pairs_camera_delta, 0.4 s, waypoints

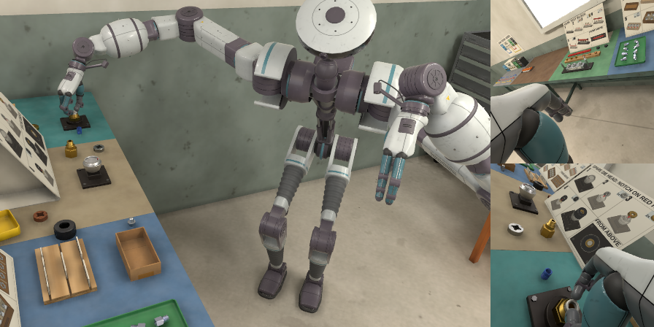R -675 -197 1813, -12 87 48, -32 42 -85, 7, tips 24 37 134, 27 74 135, 9 56 79. L 346 41 1135, -8 85 52, 34 -46 82, 119, tips 21 14 152, 30 -130 154, 6 -130 154. Base. Camera 1675, 8 -85 -52

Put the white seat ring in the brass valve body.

R: position x=+0 y=+2 z=+1 rotation rx=+0.1 ry=+0.0 rz=+0.0 grip=-7 thumb thumb_x=+1 thumb_y=+6 thumb_z=-2 index index_x=+1 index_y=-4 index_z=-2 middle middle_x=+0 middle_y=+0 middle_z=+0 | L: position x=+0 y=+0 z=+0 rotation rx=+0.0 ry=+0.0 rz=-0.1 | base forward=+0 left=+0 turn_left=+0.0
